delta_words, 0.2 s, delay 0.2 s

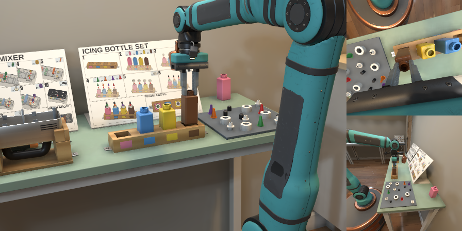R 38 358 1352, -3 100 -9, -94 -6 -34, 25. Camera 506, -1 31 95, 100 4 0

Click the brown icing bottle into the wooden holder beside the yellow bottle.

R left 3 down 11 near 6 tipaway 4 tipright 1 close 25
